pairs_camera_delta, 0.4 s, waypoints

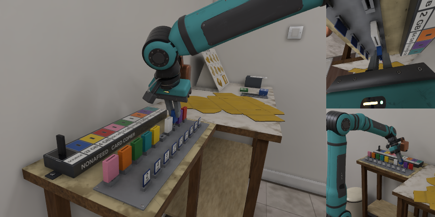R 37 13 643, 18 71 68, -91 -15 39, 11. Camera 258, 4 -96 -29

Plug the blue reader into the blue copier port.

position x=-21 y=-57 z=-36 rotation rx=+1.1 ry=-16.0 rz=-4.6 grip=-11
